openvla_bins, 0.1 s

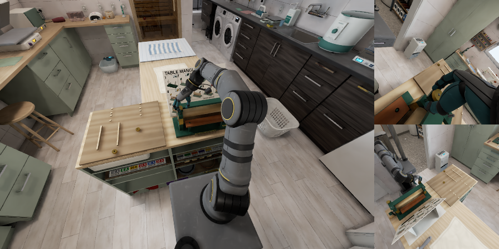R -21 -85 667, 0 62 78, -92 31 -24, 32, tips 13 19 105, 18 59 105, 5 68 107. Base. Head -13 52. Camera 685, 0 -62 -79

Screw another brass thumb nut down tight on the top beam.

118 130 127 128 128 128 87 128 128 128 128 128 128 128 128 128 128 128 128 128 128
